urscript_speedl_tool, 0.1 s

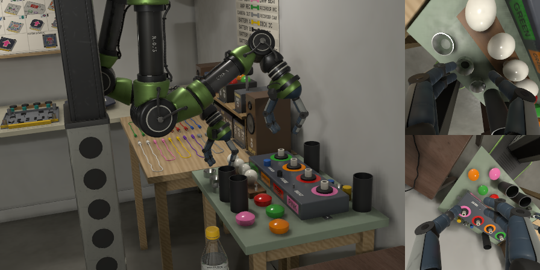R 205 415 1342, 0 100 0, -87 0 50, 40, tips 0 -29 146, 12 28 147, -12 28 147. L 27 636 1691, 1 100 1, 88 -1 -47, 57, tips 0 38 145, 12 -37 147, -12 -36 147. Base. Camera 713, -2 30 95, 100 6 0

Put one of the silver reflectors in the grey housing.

speedl(in_tool([0.000, 0.000, 0.000, 0.00, 0.00, 0.00]), a=5) # right
rq_move(173) # right
set_thumb([0.000, 0.000, 0.000]) # right
set_index([0.000, 0.000, 0.000]) # right
set_middle([0.000, 0.000, 0.000]) # right
speedl(in_tool([-0.010, -0.021, 0.036, 0.06, -0.05, -0.13]), a=5) # left
rq_move(140) # left
set_thumb([0.000, 0.000, 0.000]) # left
set_index([0.000, 0.000, 0.000]) # left
set_middle([0.000, 0.000, 0.000]) # left
set_base([0.000, 0.000, 0.00])
